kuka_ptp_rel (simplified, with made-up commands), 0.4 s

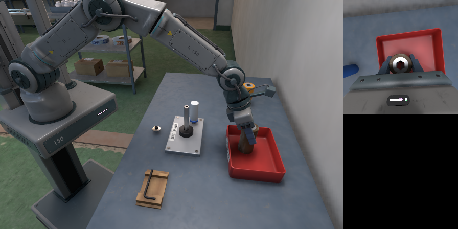R joints -16 53 10 75 -15 29 11, 730 267 73, 39 16 -91, 37 -93 0, 49. Torso joints 500. Camera 792 -283 523, -45 67 -59, 84 54 -3

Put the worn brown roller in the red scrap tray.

PTP_REL {A1 0.05, A2 -0.06, A3 0.15, A4 -0.31, A5 0.11, A6 0.63, A7 -0.12}
GRIP(72.4)
